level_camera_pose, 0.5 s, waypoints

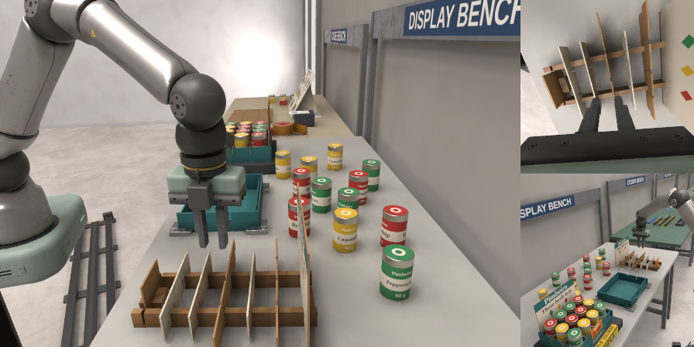R -92 303 490, 0 100 1, 99 1 -16, 22. Base. Camera 449, -2 36 93, 100 5 0
R477576372500600501599501484022 B500500500

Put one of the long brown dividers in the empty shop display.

R480580363500600500600500496022
